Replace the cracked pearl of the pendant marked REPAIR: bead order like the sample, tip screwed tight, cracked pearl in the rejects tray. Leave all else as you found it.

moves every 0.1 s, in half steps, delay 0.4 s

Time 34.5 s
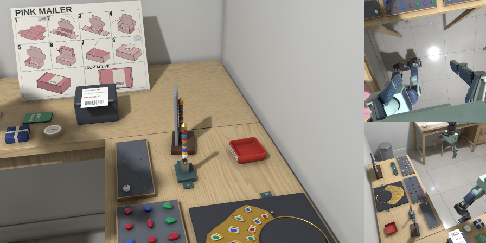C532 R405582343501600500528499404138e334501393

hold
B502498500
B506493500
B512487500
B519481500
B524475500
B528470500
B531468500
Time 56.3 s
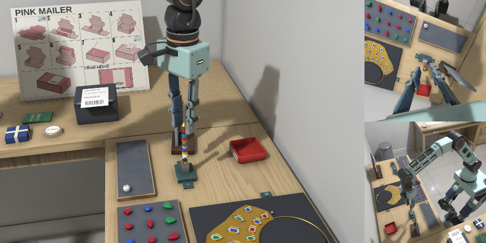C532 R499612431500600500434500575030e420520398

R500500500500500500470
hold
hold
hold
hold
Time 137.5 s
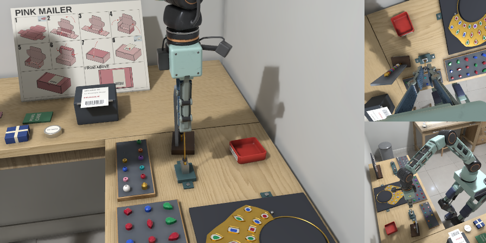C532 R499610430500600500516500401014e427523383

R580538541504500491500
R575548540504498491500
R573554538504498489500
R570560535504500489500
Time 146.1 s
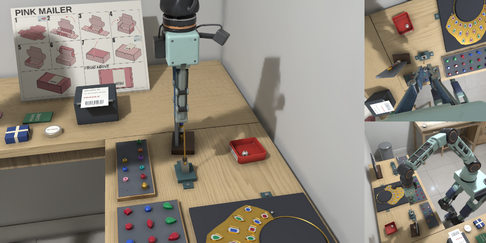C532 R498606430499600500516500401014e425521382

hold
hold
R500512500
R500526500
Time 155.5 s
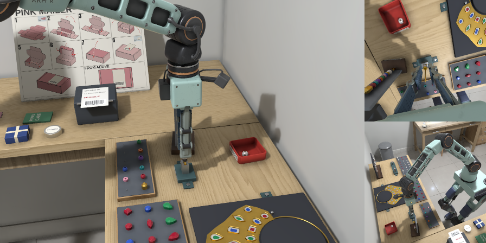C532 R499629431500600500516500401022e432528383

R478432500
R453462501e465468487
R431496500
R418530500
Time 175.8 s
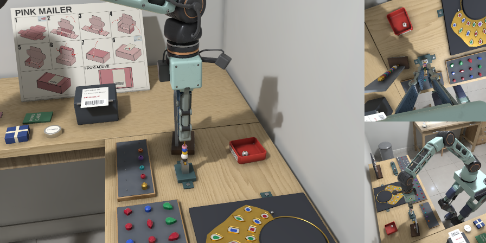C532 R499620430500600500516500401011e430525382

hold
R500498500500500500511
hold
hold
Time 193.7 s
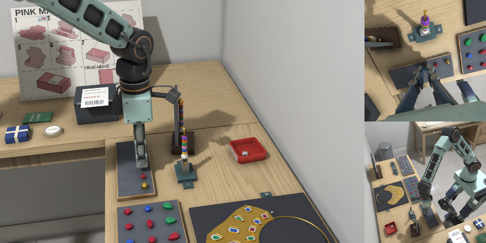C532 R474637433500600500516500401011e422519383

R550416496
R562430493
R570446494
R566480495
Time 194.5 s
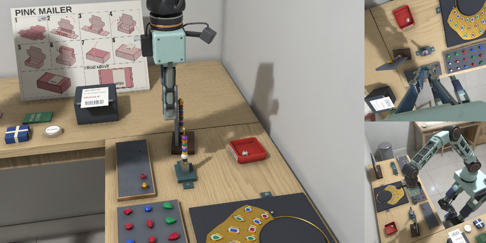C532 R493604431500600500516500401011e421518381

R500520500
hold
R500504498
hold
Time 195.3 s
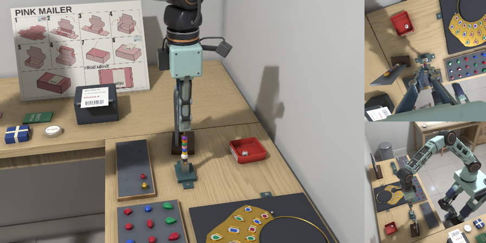C532 R499612430500600500516500401011e428524382

R500522500
R500518500
hold
hold
R500500500
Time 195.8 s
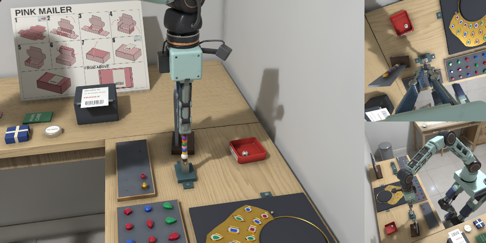C532 R499614430500600500516500401011e428524382

hold
R500500500500500500511
hold
hold
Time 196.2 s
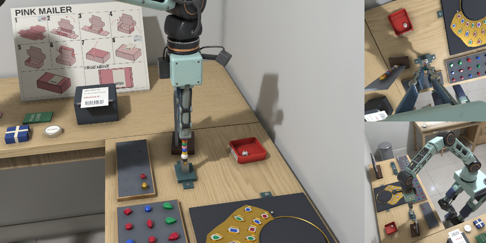C532 R499617430500600500516500401011e429525382

hold
R500498500
R500486500
R500472500
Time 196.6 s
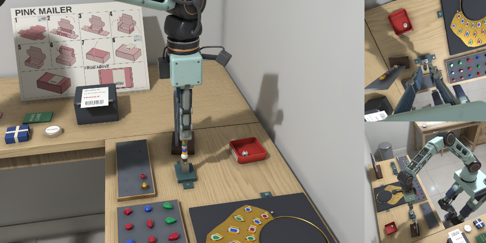C532 R499617430500600500516500401022e429525382

R491458498
R481452496
R461466490e466470482
R444492485
R435528481
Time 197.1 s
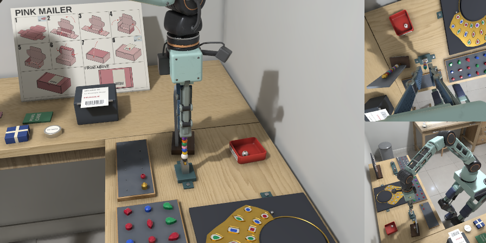C532 R499614430500600500516500401022e428524383

R437558482
R444576485
R452582487
R463584489
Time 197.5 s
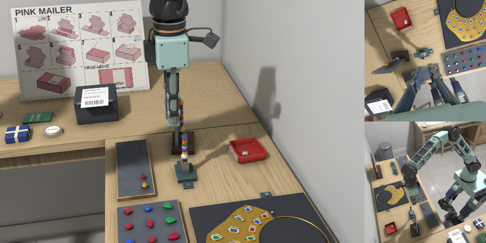C532 R491607428500600500516500401022e420517379

R474576493
R485558497
R494538499
R498520500
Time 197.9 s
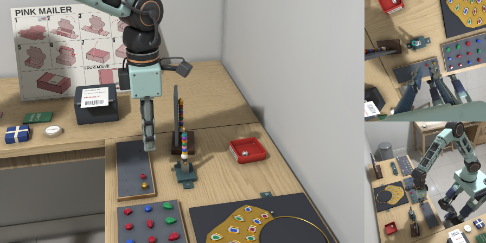C532 R479622425500600500516500401022e415514378

hold
hold
hold
R500512500e509506494
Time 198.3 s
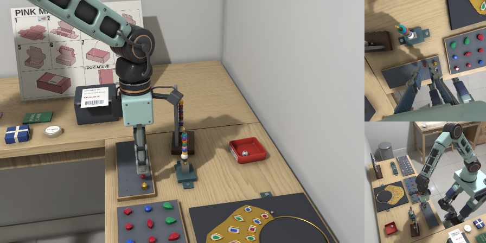C532 R475636424500600500516500401022e419516379

R500524500
R500526500
R500520500
hold
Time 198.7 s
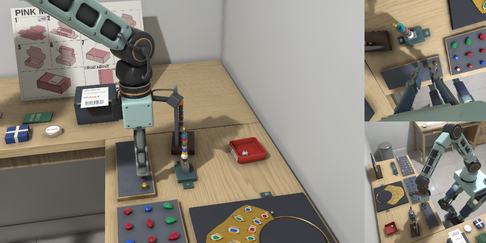C532 R475637424500600500516500401022e419516379

R500504500
hold
hold
R500500500500500500484
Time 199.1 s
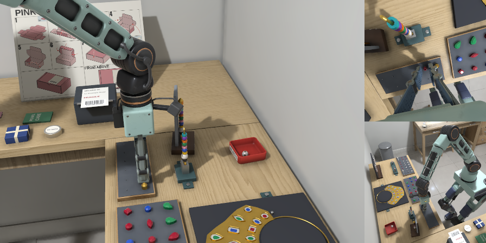C532 R475642424500600500516500401022e422518379

hold
hold
hold
hold
hold
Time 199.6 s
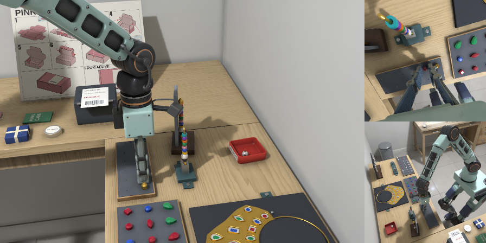C532 R475642424500600500516500401017e422519379

R500492500
R500480500
R504460501
R509438502
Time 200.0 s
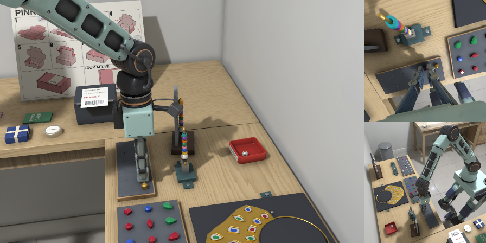C532 R475642424500600500516500401011e422518379

R517422505
R526412507
R535412509
R541414512
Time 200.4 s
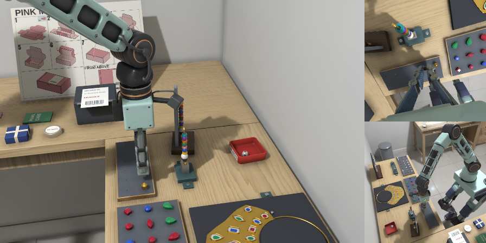C532 R475636424500600500516500401011e420517378

R552422514
R562436516e536526507
R567462517
R562496516
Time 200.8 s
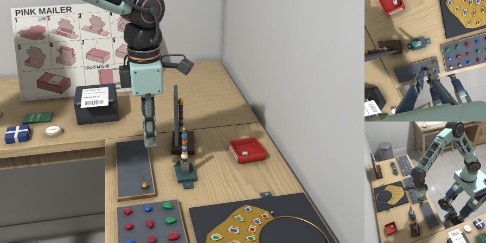C532 R481616426500600500516500401011e415514378

R546522513
R524534507
R507530503
R500522500
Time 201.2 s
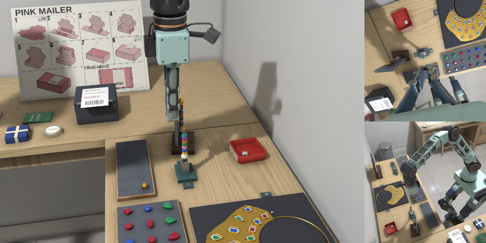C532 R494604429499600500516500401011e422518380

R500514498
hold
hold
hold
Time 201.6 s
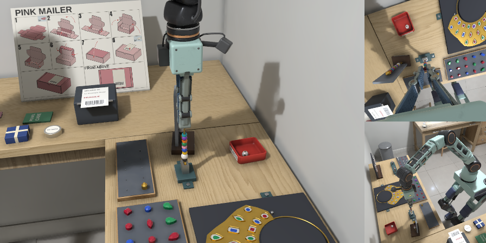C532 R499611431500600500516500401011e428524382

hold
R500506502
R500514502
R500516500
R500512498
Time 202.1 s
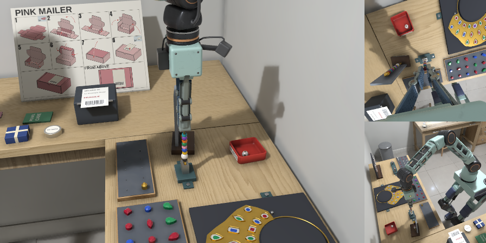C532 R499612430500600500516500401011e428524382

R500506498
hold
hold
R500500500500500500513
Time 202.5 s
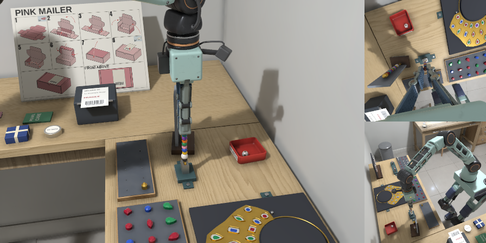C532 R499614431500600500516500401011e428524382

hold
hold
hold
R500498500
R500486502
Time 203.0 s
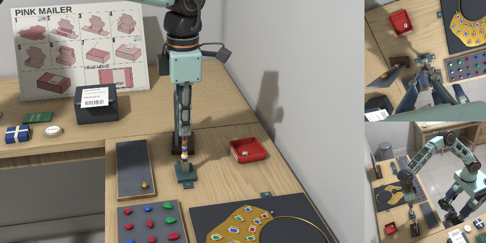C532 R499615430500600500516500401011e429524382

R498472500
R488462492
R478460482
R462478473
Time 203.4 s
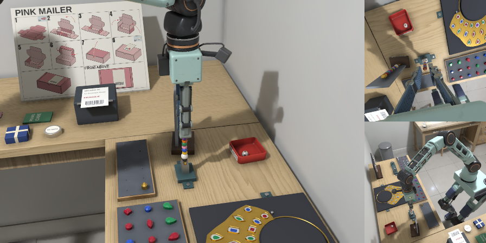C532 R499615430500600500516500401024e429524382

R448504466
R445534462
R446558464
R450576465e483488479
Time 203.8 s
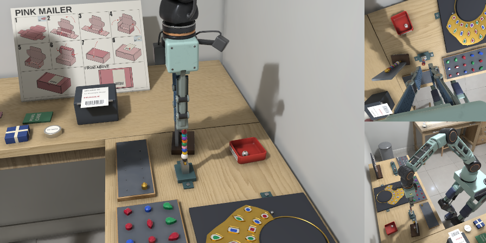C532 R496607429500600500516500401024e424521381

R457580470
R467580476
R474574485
R486554491
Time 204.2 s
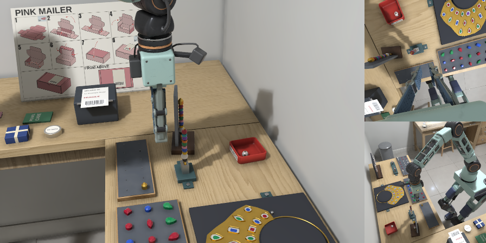C532 R485614421500600500516500401024e415514376

R495534497
R500518500
R500506500
hold
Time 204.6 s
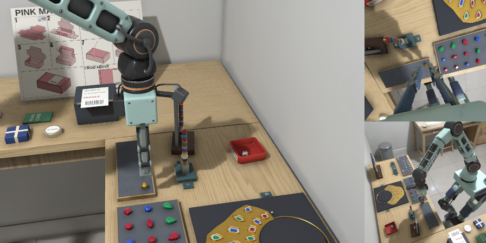C532 R477632416500600500516500401024e416514374

hold
R500512500
R500524500
R500526500
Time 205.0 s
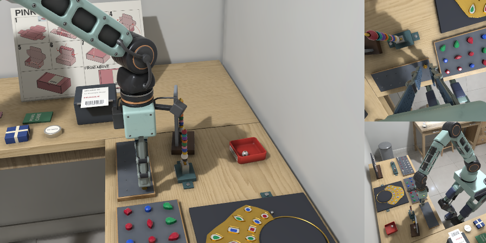C532 R476636415500600500516500401024e418515374

R500520500
R500512500
hold
hold
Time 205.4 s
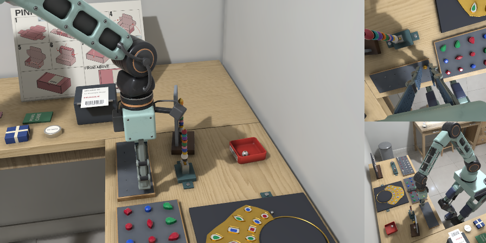C532 R477639415500600500516500401024e419516375

hold
R500500500500500500476
hold
hold
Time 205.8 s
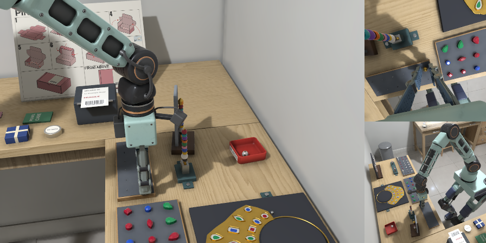C532 R476642415500600500516500401024e421517375

hold
hold
hold
R500492500500498500500
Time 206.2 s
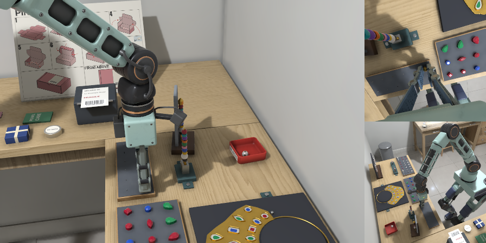C532 R476642415500600500516500401013e421517375

R500480500500496500500
R504460501500488500500
R509438506500480500500
R517420513500476502500e481488488
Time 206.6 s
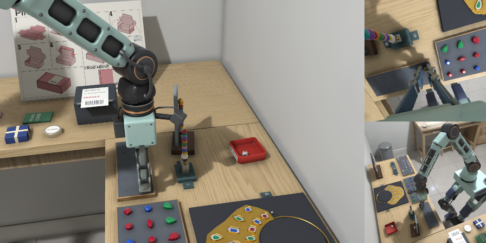C532 R476642415500600500516500401012e421517375

R526414517500472502500e492496489
R537412523500470500500
R543414530500468500500
R548424535500468500500
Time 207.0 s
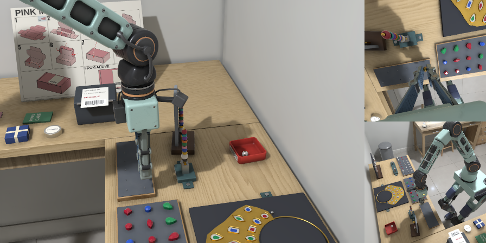C532 R477633416500600500525500403012e417515374

R559436541500468500500
R561462541500468500500
R552498536500468500500
R538522527500468500500
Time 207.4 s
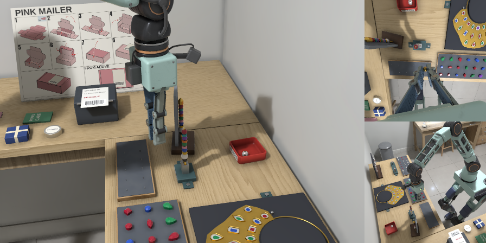C532 R486611422500600500549500413012e416515373

R519534514500470500500
R505530505502472498500
R500522500502474498500
R500512500500482500500
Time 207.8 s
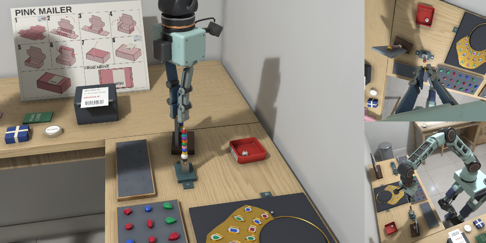C532 R498606430499600500569500427012e426522378

R500506500500492500500
R500502500500498500500
hold
hold
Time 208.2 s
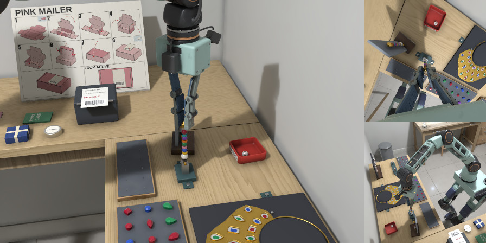C532 R499611431500600500582500443012e430526378

R500502500500522500500e502500498
R500502500500546500500
R500502500500572500500
R500502500500592500500
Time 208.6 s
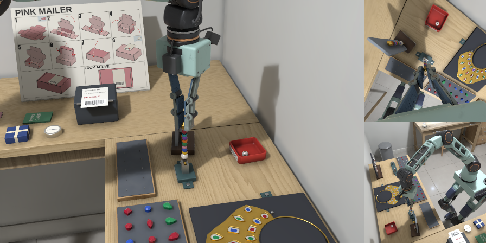C532 R499612431500600500583500445012e431526378

R500502500500600500500
R500502500500602500500
R500502500498602500500e489494517
R500502500498602500500
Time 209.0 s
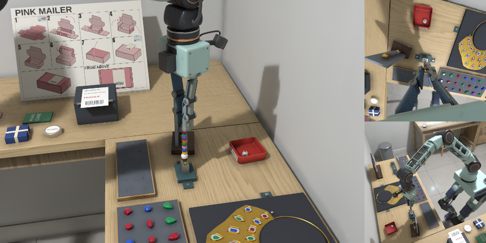C532 R499612431500600500554500416012e430525379

R500502500498604498500
R500502500500604498500
R500502498500602500500
R500502498500600500500
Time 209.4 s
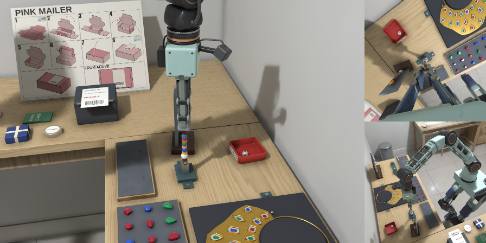C532 R499612431500600500480500402012e427523384

R500502500498600500500e493496516
R500502500498604500500
R500502498498602500500
R500502500498602498500
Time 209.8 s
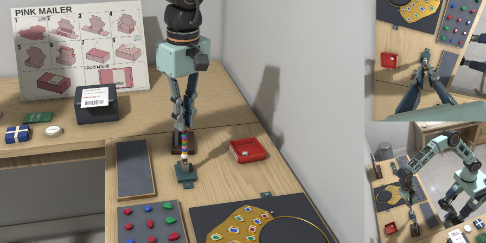C532 R499612431500600501422500437012e425521388

R500502500498600498500
R500500500498598500500
R502500500500582500500e496500509
R500500500500558500500
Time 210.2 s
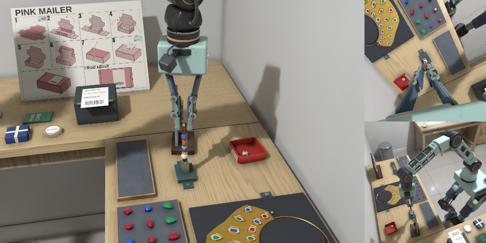C532 R499612430500600501402500519012e423520392

R500500498500532500500
hold
hold
R500500500498478500518
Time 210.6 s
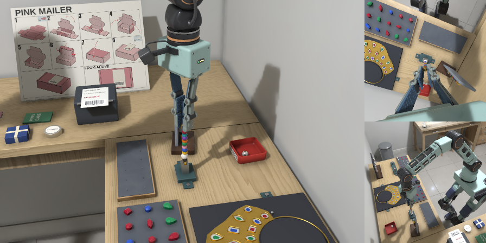C532 R499612431500600500430500571012e421520396

R500500500500452500500
R500502500500426500500
R500504500500408500500
R500502502500398500500
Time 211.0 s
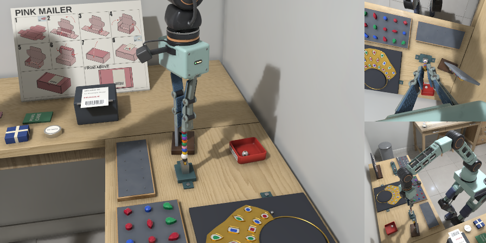C532 R499612430500600501439499580012e421520396

R500500500500396500500
R500500500500396502500e513506475
R500500500502398502500
R502500500502398502500
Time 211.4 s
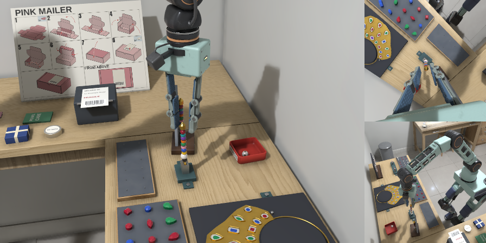C532 R499612430500600500405500532030e422520394

R500498502500396500500
R500500502500396500500
R500500500500398502500
R500500498500398502500e513510475
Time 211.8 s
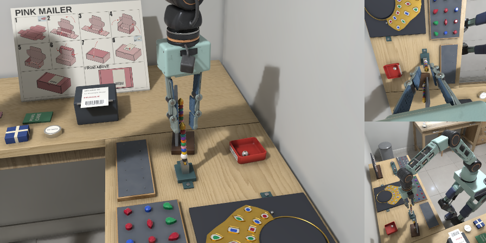C532 R499612430500600500411500455030e424521389

R500500500502396502500
R500500500502398500500
R500500502500398500500
R500500502500398500500
